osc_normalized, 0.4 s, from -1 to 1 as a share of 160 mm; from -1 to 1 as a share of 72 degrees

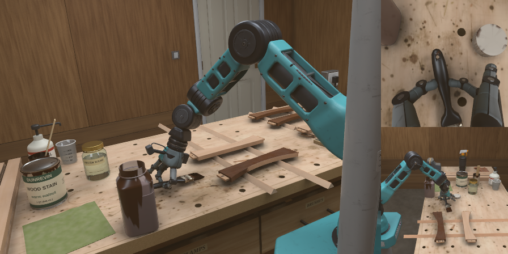R 478 324 23, 6 46 -89, 99 7 10, 15, tips 0 -18 107, 19 75 117, 0 12 108, -19 75 117. Camera -331 564 456, 88 -39 -29, -43 -90 -9

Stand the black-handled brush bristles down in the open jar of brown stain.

[-0.054, -0.011, 0.449, 0.013, -0.008, -0.014, 1.00, 0.000, -0.046, 0.032, 0.000, -0.013, 0.005, 0.000, 0.061, 0.054, 0.000, -0.045, 0.022]
